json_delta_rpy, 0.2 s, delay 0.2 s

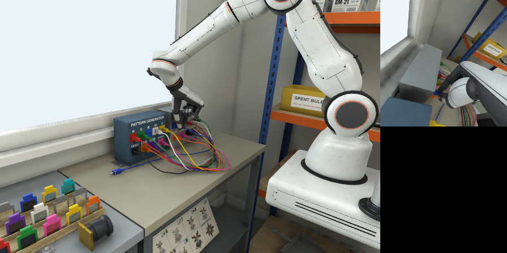R 626 -3 118, 13 -2 -99, -24 -97 -1, 0, tips 19 59 176, 28 78 180, 9 64 89, -14 61 80, -31 59 72. Base. Camera 6 783 427, 56 -77 -30, -79 -61 6

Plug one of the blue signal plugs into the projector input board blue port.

{"arm": {"thumb": {"thumb_x": 0.8, "thumb_y": -0.9, "thumb_z": 0.1}}}
